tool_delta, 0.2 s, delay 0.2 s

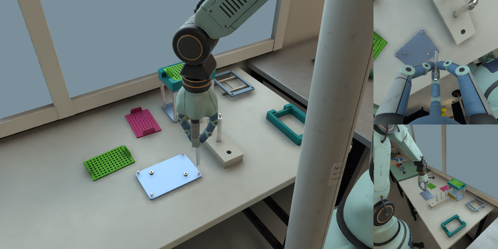R 15 508 563, 0 100 1, 80 0 -60, 6, tips 0 -11 146, 10 6 146, -9 5 146. Base. Camera 634, -1 64 77, 100 2 0

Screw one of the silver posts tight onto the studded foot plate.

R498499500500499496494t500511494i486490491m514492492 B500500500
